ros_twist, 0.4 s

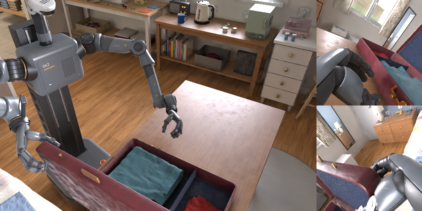R 693 -362 400, 73 48 -48, 47 -87 -15, 66, tips 17 6 124, 27 88 125, 6 88 124, -16 89 121. L 698 229 83, 18 -92 -35, -98 -16 -9, 36, tips 17 -21 123, 26 -73 124, 6 -73 124, -15 -73 121. Base. Camera 1357 -538 1054, -54 57 -62, 73 68 -2

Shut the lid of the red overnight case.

right_twist: {linear: {x: -0.003, y: 0.013, z: 0.004}, angular: {x: -0.05, y: -0.01, z: 0.00}}
right_gripper: {position: 0.066}
right_thumb: {thumb_x: 0.000, thumb_y: 0.000, thumb_z: 0.000}
right_index: {index_x: 0.000, index_y: 0.000, index_z: 0.000}
right_middle: {middle_x: 0.000, middle_y: 0.000, middle_z: 0.000}
right_ring: {ring_x: 0.000, ring_y: 0.000, ring_z: 0.000}
left_twist: {linear: {x: 0.000, y: 0.000, z: 0.000}, angular: {x: 0.00, y: 0.00, z: 0.00}}
left_gripper: {position: 0.035}
left_thumb: {thumb_x: 0.000, thumb_y: 0.000, thumb_z: 0.000}
left_index: {index_x: 0.000, index_y: 0.000, index_z: 0.000}
left_middle: {middle_x: 0.000, middle_y: 0.000, middle_z: 0.000}
left_ring: {ring_x: 0.000, ring_y: 0.000, ring_z: 0.000}
cmd_vel: {linear: {x: 0.000, y: 0.000}, angular: {z: 0.000}}
